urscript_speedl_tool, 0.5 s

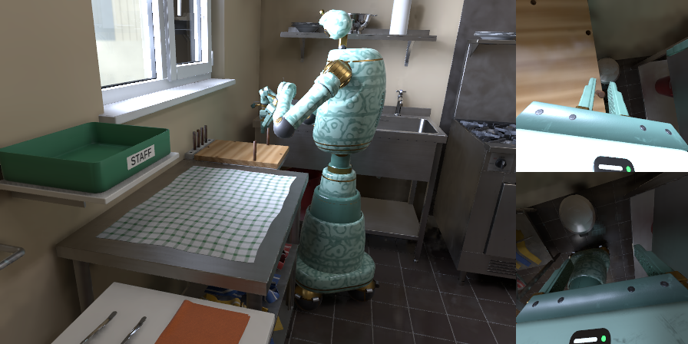R 57 513 2185, 0 100 0, 26 0 97, 110. L 54 407 1860, -44 84 31, 57 0 82, 23. Base. Camera 1413, 1 34 94, 100 -3 0

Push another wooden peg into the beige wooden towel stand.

speedl(in_tool([0.000, 0.000, 0.000, 0.00, 0.00, 0.00]), a=5) # right
rq_move(0) # right
speedl(in_tool([-0.006, 0.000, -0.007, 0.00, -0.52, 0.00]), a=5) # left
rq_move(235) # left
set_base([0.000, 0.000, 0.000])
